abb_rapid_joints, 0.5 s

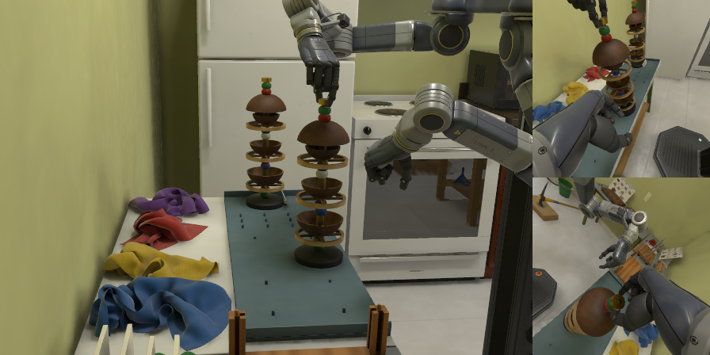R joints 13 88 -70 71 109 -82 -46, 471 55 403, -1 0 -100, -25 97 0, 20, tips 15 22 124, 15 71 125, 6 43 74, -9 40 66, -21 39 59. L joints 85 38 -72 108 81 -96 -22, 354 217 253, -29 -31 -91, -72 70 0, 19, tips 15 -23 125, 16 -71 125, 6 -43 74, -10 -40 66, -22 -39 60. Torso joints 734. Base. Camera 747 1347 601, -11 -95 -28, -99 11 1
T_ROB_R: MoveAbsJ [13.4,87.9,-70.4,70.7,108.6,-82.4,-46.5], vmax, fine, tool0;
T_ROB_R: g_MoveTo 19.8;
T_ROB_R: Set_thumb [14.9,22.4,124.0];
T_ROB_R: Set_index [15.1,71.3,125.3];
T_ROB_R: Set_middle [6.5,43.1,73.8];
T_ROB_R: Set_ring [-9.5,40.3,65.7];
T_ROB_R: Set_little [-21.2,39.3,59.4];
T_ROB_L: MoveAbsJ [85.4,37.7,-71.9,108.1,81.4,-96.3,-22.2], vmax, fine, tool0;
T_ROB_L: g_MoveTo 19.4;
T_ROB_L: Set_thumb [14.8,-22.7,124.8];
T_ROB_L: Set_index [15.5,-71.2,125.5];
T_ROB_L: Set_middle [6.4,-43.1,73.8];
T_ROB_L: Set_ring [-9.7,-40.2,66.0];
T_ROB_L: Set_little [-21.6,-38.9,59.6];
Set_torso [734.4];
Set_base [0.0,0.0,0.0];

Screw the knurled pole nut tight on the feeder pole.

T_ROB_R: MoveAbsJ [11.6,87.7,-69.4,67.4,110.1,-86.5,-53.6], vmax, fine, tool0;
T_ROB_R: g_MoveTo 11.2;
T_ROB_R: Set_thumb [15.0,28.1,124.5];
T_ROB_R: Set_index [15.1,65.0,125.4];
T_ROB_R: Set_middle [6.4,43.3,73.5];
T_ROB_R: Set_ring [-9.5,40.4,65.7];
T_ROB_R: Set_little [-21.0,39.3,59.4];
T_ROB_L: MoveAbsJ [85.4,37.7,-71.9,108.1,81.3,-96.3,-22.1], vmax, fine, tool0;
T_ROB_L: g_MoveTo 19.3;
T_ROB_L: Set_thumb [14.7,-22.8,124.8];
T_ROB_L: Set_index [15.5,-71.0,125.4];
T_ROB_L: Set_middle [6.3,-43.1,73.7];
T_ROB_L: Set_ring [-9.8,-40.2,66.0];
T_ROB_L: Set_little [-21.5,-38.8,59.7];
